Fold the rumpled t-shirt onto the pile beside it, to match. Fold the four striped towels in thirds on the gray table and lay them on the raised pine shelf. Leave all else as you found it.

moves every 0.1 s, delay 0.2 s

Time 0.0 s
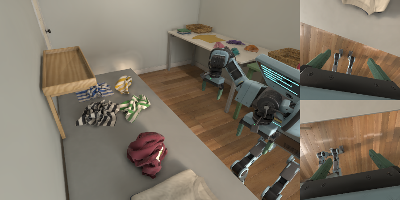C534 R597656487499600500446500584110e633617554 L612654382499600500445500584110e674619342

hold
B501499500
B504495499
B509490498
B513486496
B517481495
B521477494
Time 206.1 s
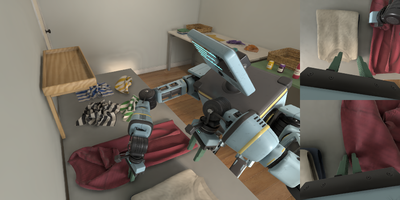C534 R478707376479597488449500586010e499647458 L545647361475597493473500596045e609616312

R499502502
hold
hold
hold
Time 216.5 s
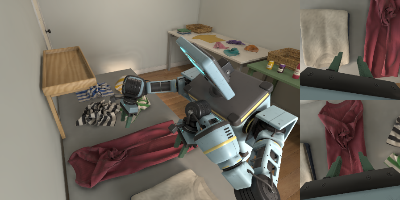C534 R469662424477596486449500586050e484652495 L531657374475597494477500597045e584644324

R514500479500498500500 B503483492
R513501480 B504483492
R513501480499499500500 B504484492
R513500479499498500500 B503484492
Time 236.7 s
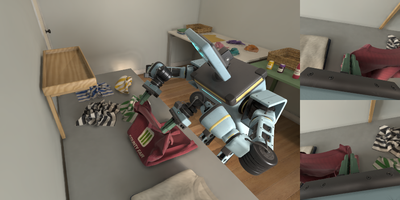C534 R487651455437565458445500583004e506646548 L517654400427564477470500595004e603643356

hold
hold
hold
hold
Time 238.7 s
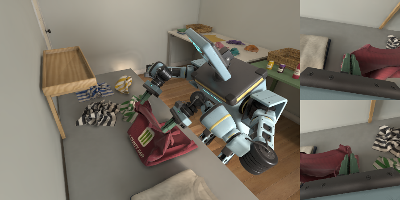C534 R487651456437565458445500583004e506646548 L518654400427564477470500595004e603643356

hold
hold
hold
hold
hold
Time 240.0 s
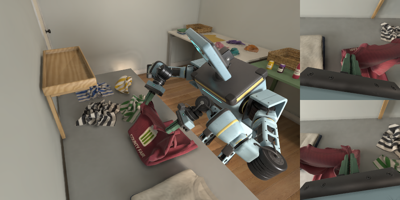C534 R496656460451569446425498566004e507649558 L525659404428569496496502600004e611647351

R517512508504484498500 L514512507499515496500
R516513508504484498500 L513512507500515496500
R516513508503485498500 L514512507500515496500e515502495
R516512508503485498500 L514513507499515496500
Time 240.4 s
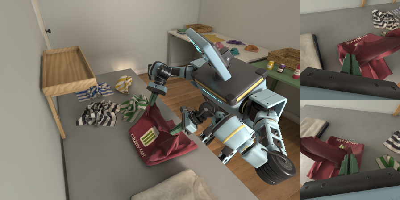C534 R503662463466573440412498548004e509652565 L530664407432572511518502598004e618649349

R517513507503485498500 L514513506499515497500
R517514507503484498500 L513513506500515496500
R516514507504484498500e504502512 L513513506500515496500
R515514508504485498500 L513513507499515496500
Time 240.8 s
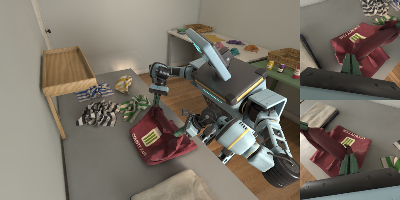C534 R510667466482576437404499527004e511655571 L536670411440576525540501592004e623651347

R515514507503485498500 L514514506499515497500
R515514507503486499500 L513514506499514497500
R515515507503486500500 L513515506498513498500
R514516507502486501500 L513515506498513499500
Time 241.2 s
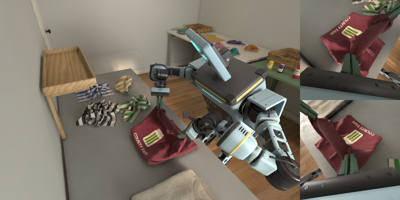C534 R517673469497579439400500505004e513657574 L542676414450579537559500581004e626654347

R514516507502487501500 L512515505498513499500e506502499
R514516507503487500500 L512515505498513498500
R514517506503486500500 L512515505498514498500
R513518506502486500500 L512516505498514499500
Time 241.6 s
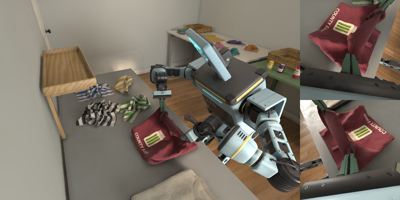C534 R523680472508581442401499485004e514659577 L547682416460581543574501568004e628655347

R513518507502487501500 L512517505498513499500
R513519507502487501500 L512517506498513499500
R513519506502486501500 L511517506498513499500
R513519506503486500500 L511517505498513498500
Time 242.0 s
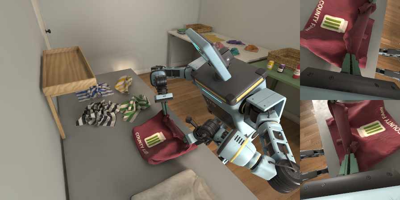C534 R529688474518582446406499466004e516663578 L552689419470582548586501551004e629659347

R512520506503487500500 L511518504498513498500
R512520506502487501500 L511518504499513499500
R511519505502487501500 L510517504499512499500
R507512503 L506511503499508499500
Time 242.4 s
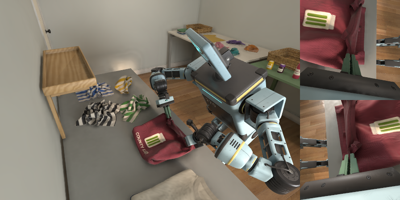C534 R534697477528584454415500448004e516667577 L557697421482584551594500533004e628662348

R502504501501497500500 L502503501
R500500501
R500499501500500500500
L500500500
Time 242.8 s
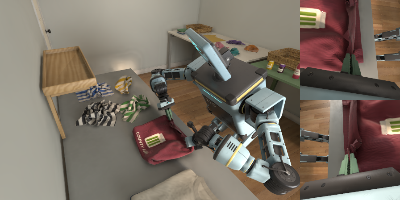C534 R536700477531585457419500442004e516668576 L558700422486585552596500527004e627663348

R500500500
hold
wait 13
R497492499499506500500 L497493498500494500500
R493483498499513500500 L494485497501487501500
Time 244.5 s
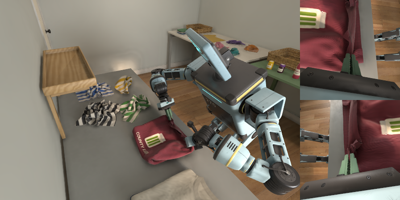C534 R536700477531585457418500442004e516668576 L558700422486585551596500527004e627663348

R491479497498516500500 L493481496501484501500
R491480496498516500500e500488505 L493482495501484501500e506488496
R490481496498516500500 L492482495501484501500
R489481496499516500500 L491482495501484501500
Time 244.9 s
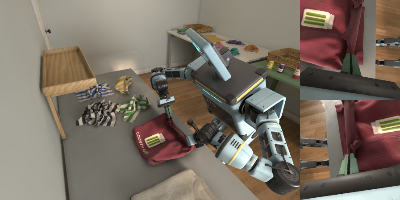C534 R533693476522584450409499458004e516664579 L556694421476584549590500544004e629660347

R489480496498516499500 L490483495501484501500
R488481495498516499500 L490483495501484501500
R487481495498516500500 L490483495501484501500
R487481495499516500500 L490483494501484501500
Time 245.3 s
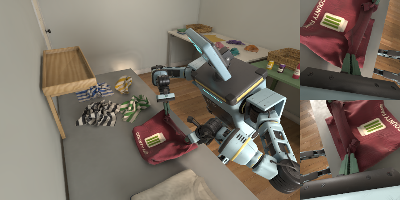C534 R529685474510582444402499481004e516661579 L552686418463582543577501564004e630656347

R487481495499516500500 L489483494501484501500
R487482495498517500500 L489483494501484502500
R486482496498517500500 L489483494501484502500
R486482495498516500500 L489483493501484501500
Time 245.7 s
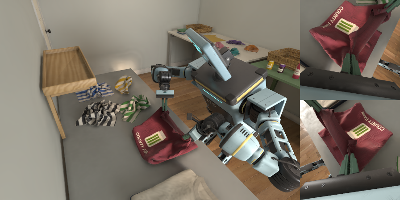C534 R523677472497581441400499504004e514657576 L547679416452581534559501581004e628654347

R486482495499516500500 L488483493501484501500
R485483495499516500500e494487489 L488483493501484501500
R484483494498516501500 L488483493500485502500
R484482494497516502500 L487483492500485503500
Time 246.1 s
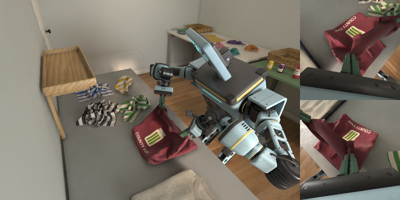C534 R517669470483579441404500528004e511653571 L542672413443579523538500592004e623650347

R484482494497515503500 L487484492500485503500e488487504
R483482494498515503500 L486484492499485503500e486488504
R482483493498515502500 L485483492499485504500e484489506
R482483492498515503500 L485483492500485504500
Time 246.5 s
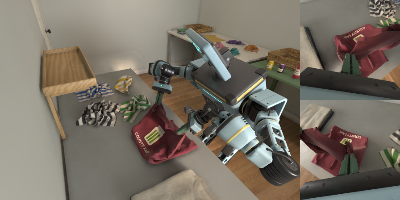C534 R510661467467576444413499549004e509649565 L537664410437577510517501599004e618646349

R481483492498515503500 L485483492500485503500
R481484492498515503500 L484484492500485503500
R480484492497516503500 L483484491499485503500
R480484491497516503500 L482484491499485503500
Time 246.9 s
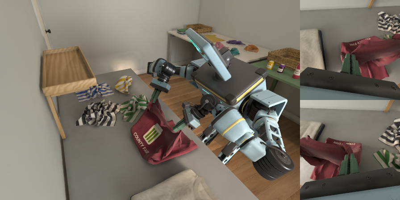C534 R502654464453573450426498567004e507645557 L530657406432573495494502600004e610642352

R480484491498515502500 L482484491500485504500
R479484491498515502500 L482484491500485504500
R479484491498515503500 L482484491499485503500
R480485491498514503500e500486482 L483484492499486503500
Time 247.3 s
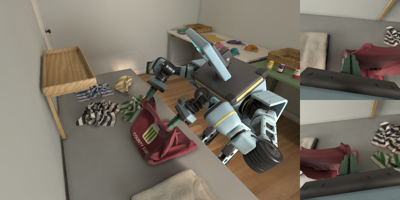C534 R494647460441570460443499582004e506640548 L523650402431570479472501596004e602638356

R488491494498509502500 L490490495500491502500
L497497498500497501500
hold
R500500501
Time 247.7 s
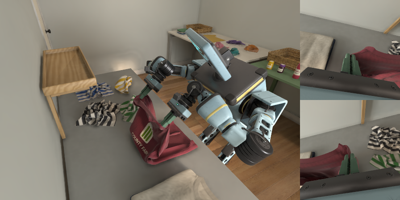C534 R487642457433567468457500590004e506636542 L517645400433568468457500590004e597635360

hold
hold
L500500499
R499500500
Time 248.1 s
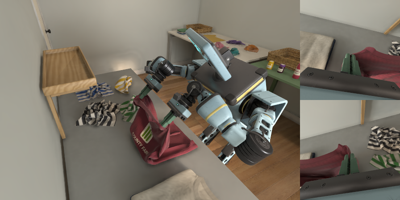C534 R487642457433567468457500590004e506636542 L517645400433567468457500590004e597635360

L500500499
hold
hold
hold
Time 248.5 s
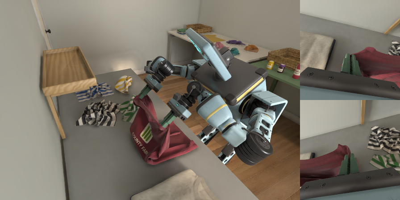C534 R487642457433567468457500590004e506637542 L517645399433567468457500590004e598635360

B504500500
B515500499
B531500499
B545500498
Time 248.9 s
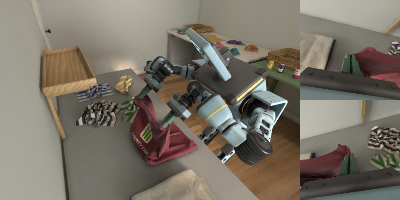C534 R487642456433566468457500590004e504637542 L517645399433567468457500590004e595635359

B554500498
B557500498
B554500498
B546500498
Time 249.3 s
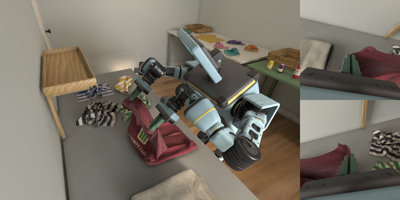C534 R468642448433567468457500590004e485637533 L498645391433567469458500591004e575635350

B534500499
B518500499
hold
hold
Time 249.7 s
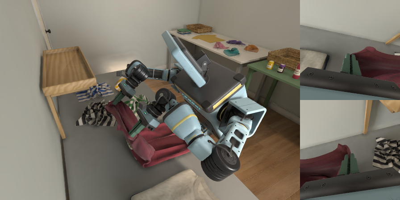C534 R451643441433567469458500591004e471637527 L480646383433568469458500591004e561635343

hold
hold
hold
hold
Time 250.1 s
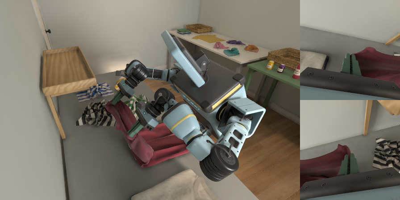C534 R452642442432566468458500591004e472636527 L481645384433567469458500591004e561635343

hold
hold
hold
hold
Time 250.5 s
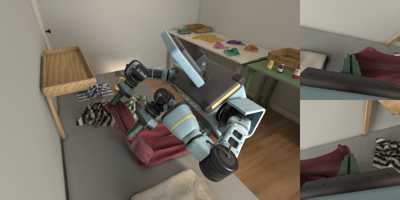C534 R452642442432567469458500591004e472637527 L481645384433567469458500591004e561635343

hold
hold
R500500500 L500500500
hold
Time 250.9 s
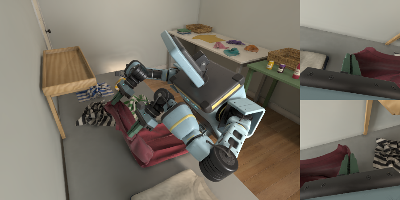C534 R451642441432567469458500591004e472637527 L481645384433567469458500591004e561635343

hold
hold
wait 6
R490511495500499499500 L491511495500501499500
R480523489501498499500 L481522491501501498500
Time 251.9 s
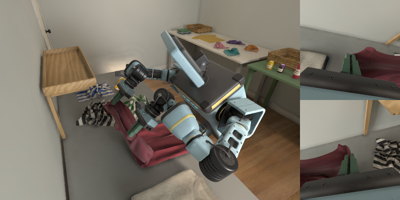C534 R451642441432567469458500591004e472637527 L481645384433567469458500591004e561635343

R475529486501498499500 L476528489501501497500
R477528486501498499500 L476526489501502498500
R478526488500498499500 L478525490501502498500
R478526488500498499500 L479525490501501498500
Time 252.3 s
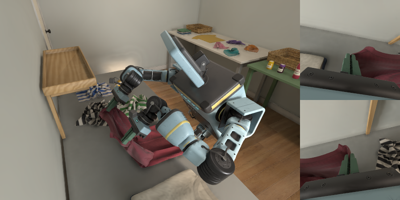C534 R442653436435568468455500589004e471643525 L472655379435570472460500592004e559641344

R478527488501498498500e500510494 L479525490501501498500e497509502
R478526488501498499500 L479524490501502498500
R479525488500498499500 L479524491501502498500
R480525489500498499500 L480524492501502498500
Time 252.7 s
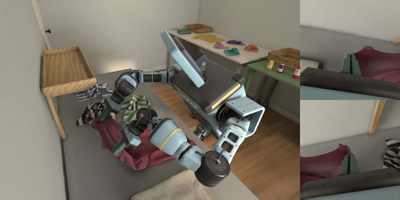C534 R433664431437570466452500588004e471648523 L463666375436573474462500593004e557646345

R480525489501498499500 L480524491501501498500
R481524489501498499500 L481523491501501498500
R480525489 L480524491
R479526489 L479524491
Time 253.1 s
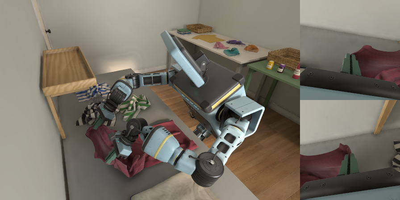C534 R424675426440572465449500586004e472653518 L454677371438575477464500593004e554650348

R478528489e502508485 L478527491
R478529489500500500500 L477527490e490509511
R477528488 L477528490
R478528488 L478526491
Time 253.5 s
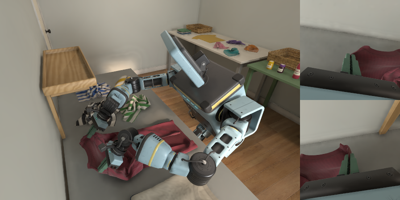C534 R414687421440572465449500586004e473657512 L445688367439576477465500594004e549655352

R479527489 L479526491
R481525490 L480524492
R484522492 L483521493
R486517493 L486517494
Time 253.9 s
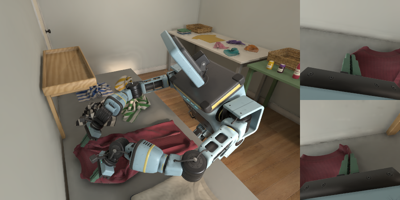C534 R405699416440572465449500586004e476662502 L435699362439576477465500594004e544660359

R490512495 L490512496
R494508497500500500526 L494507498500500500527
R497504499 L497503499
hold
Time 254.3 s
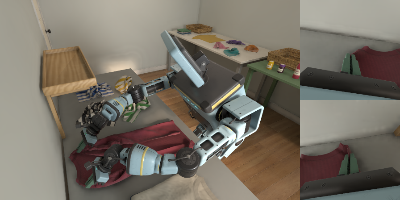C534 R400704414440572465449500586006e478663496 L431705360439576477465500594009e541662364

hold
R500499500500500500503 L501499500500500500503
R503494502 L503493501
R506486504500500500504 L506486502500500500503
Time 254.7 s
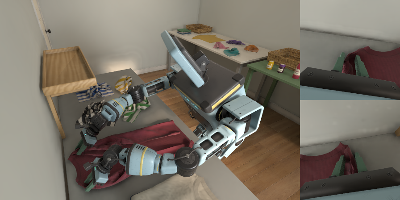C534 R400705414440572465449500586033e479663495 L431705360439576477465500594034e541662365

R511475506 L511476505e508488486
R515468508500500500503 L516469506500500500504e511484482
R518467510 L518467507
R519470511e493487523 L518469507
